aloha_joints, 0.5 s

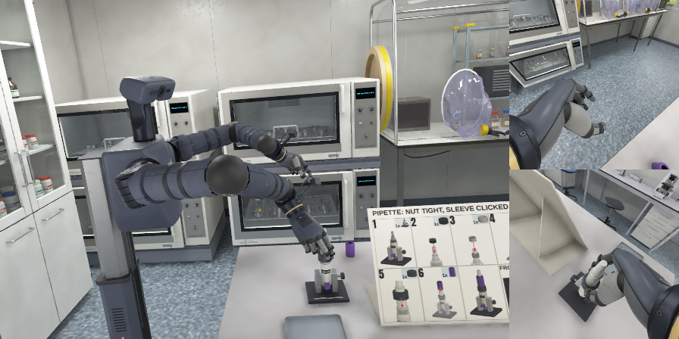R joints 106 41 -122 109 -122 87 -25, 571 -259 1035, 33 10 -94, 26 -97 -1, 33, tips 14 21 124, 23 69 125, 6 69 125, -10 43 56, -22 42 51. L joints 96 37 -95 110 46 -98 150, 611 168 1143, 53 -22 -82, -38 -92 0, 32, tips 15 -14 125, 15 -79 126, 6 -44 74, -9 -41 66, -21 -39 59. Torso joints 776. Base. Camera 358 -1232 1554, 3 97 -25, 99 -6 -8
[1.683, 0.650, -1.653, 1.920, 0.807, -1.708, 2.612, 0.34, 0.015, -0.014, 0.125, 0.015, -0.079, 0.126, 0.006, -0.044, 0.074, -0.009, -0.041, 0.066, -0.021, -0.039, 0.059, 1.846, 0.712, -2.124, 1.905, -2.124, 1.514, -0.440, 0.34, 0.014, 0.021, 0.124, 0.023, 0.069, 0.125, 0.006, 0.069, 0.125, -0.010, 0.043, 0.056, -0.022, 0.042, 0.051, 0.776, 0.000, 0.000, 0.000]

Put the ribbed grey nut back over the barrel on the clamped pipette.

[1.683, 0.651, -1.653, 1.920, 0.808, -1.707, 2.611, 0.34, 0.015, -0.014, 0.125, 0.015, -0.079, 0.126, 0.006, -0.044, 0.074, -0.009, -0.041, 0.066, -0.021, -0.040, 0.058, 1.753, 0.402, -2.072, 1.368, -1.569, 1.852, 0.148, 0.19, 0.017, 0.037, 0.121, 0.022, 0.060, 0.123, 0.006, 0.063, 0.123, -0.010, 0.043, 0.055, -0.021, 0.042, 0.051, 0.776, 0.000, 0.000, 0.000]
